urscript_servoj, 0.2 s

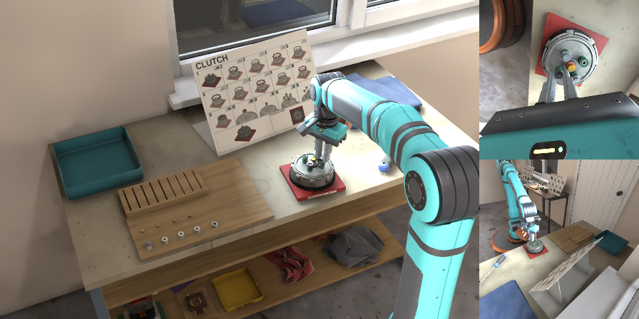R joints 29 0 110 0 70 53, 564 -284 103, 0 0 -100, 99 13 0, 16. Camera -161 671 1103, 57 -50 -65, -68 -74 -2
servoj([0.5134, -0.0012, 1.9220, 0.0011, 1.2174, 0.9307])
rq_move(219)

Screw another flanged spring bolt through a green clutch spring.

servoj([0.5136, -0.0009, 1.9222, 0.0016, 1.2189, 0.3107])
